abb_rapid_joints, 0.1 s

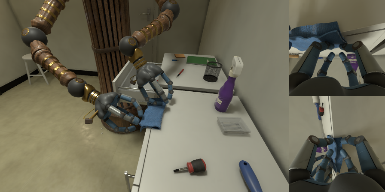R joints 71 51 -102 80 -55 16 -32, 831 -312 804, 77 53 -35, -60 44 -66, 41, tips 0 -30 179, 31 0 179, 0 31 178, -30 0 179. L joints -7 66 -91 63 27 -85 58, 815 -148 833, 61 26 -75, -77 43 -48, 29, tips 0 24 179, 25 0 179, 0 -24 179, -24 0 179. Torso joints 353. Camera 1188 -504 1223, -67 45 -59, 56 83 -1
T_ROB_R: MoveAbsJ [71.2,51.3,-102.5,79.9,-55.5,15.5,-32.4], vmax, fine, tool0;
T_ROB_R: g_MoveTo 41.5;
T_ROB_R: Set_thumb [0.0,-30.4,179.0];
T_ROB_R: Set_index [31.2,-0.2,178.7];
T_ROB_R: Set_middle [0.2,30.6,178.5];
T_ROB_R: Set_ring [-30.4,-0.2,178.6];
T_ROB_L: MoveAbsJ [-7.0,65.8,-91.3,62.8,26.8,-84.7,58.1], vmax, fine, tool0;
T_ROB_L: g_MoveTo 28.9;
T_ROB_L: Set_thumb [0.0,24.2,179.0];
T_ROB_L: Set_index [24.6,-0.2,178.9];
T_ROB_L: Set_middle [-0.1,-24.3,178.5];
T_ROB_L: Set_ring [-24.3,0.2,178.6];
Set_torso [353.2];

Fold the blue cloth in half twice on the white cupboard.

T_ROB_R: MoveAbsJ [69.9,51.3,-102.1,79.3,-55.4,14.9,-32.1], vmax, fine, tool0;
T_ROB_R: g_MoveTo 41.9;
T_ROB_R: Set_thumb [0.0,-29.9,179.1];
T_ROB_R: Set_index [30.8,-0.2,178.5];
T_ROB_R: Set_middle [0.2,31.4,178.9];
T_ROB_R: Set_ring [-30.9,-0.2,178.7];
T_ROB_L: MoveAbsJ [-7.0,65.6,-91.4,62.5,26.7,-84.4,58.1], vmax, fine, tool0;
T_ROB_L: g_MoveTo 34.7;
T_ROB_L: Set_thumb [0.0,29.6,180.6];
T_ROB_L: Set_index [26.7,0.2,179.9];
T_ROB_L: Set_middle [-0.1,-24.6,178.7];
T_ROB_L: Set_ring [-24.5,0.2,178.5];
